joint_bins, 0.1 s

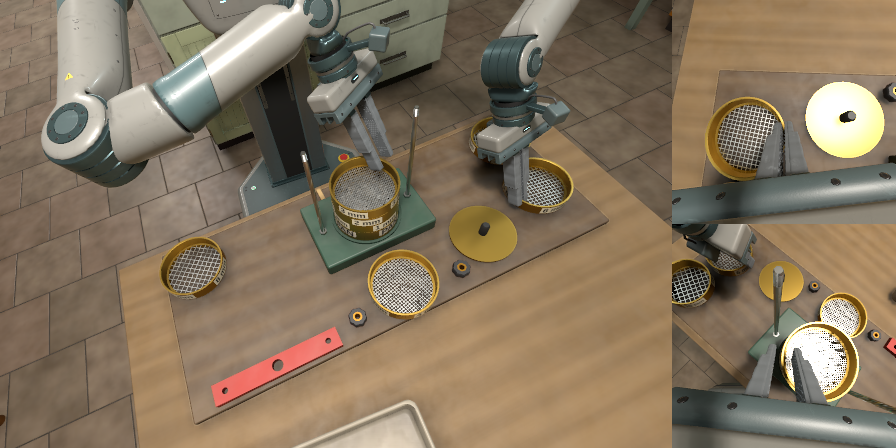R joints 77 11 -80 116 -122 92 62, 535 108 154, 34 26 -90, 61 -79 1, 26. L joints 83 55 -102 110 -125 70 81, 648 349 43, 39 12 -91, 28 -96 0, 4. Torso joints 678. Base. Camera 944 -65 644, -53 9 -84, 33 94 -10

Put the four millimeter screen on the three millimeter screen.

131 129 131 120 132 126 120 52 128 128 128 128 128 128 128 0 128 128 128 128
